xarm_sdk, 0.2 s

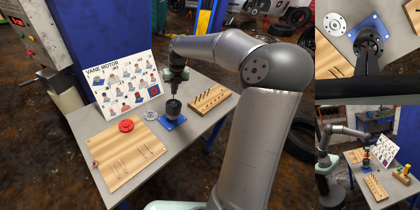R 561 93 192, -1 0 -100, 19 -98 0, 2. Base. Head 2 45. Camera 14 153 645, 70 3 -71, 4 -100 0
arm.set_servo_cartesian([560.7, 92.9, 191.6, -179.8, 0.3, 10.8])
arm.set_gripper_position(15)
base.move(0.0, 0.0, 0.0)
head.move(2.2, 45.2)

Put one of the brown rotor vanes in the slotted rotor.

arm.set_servo_cartesian([560.8, 90.9, 179.6, -179.8, 0.3, 10.8])
arm.set_gripper_position(1)
base.move(0.0, -0.1, 0.0)
head.move(2.0, 45.2)
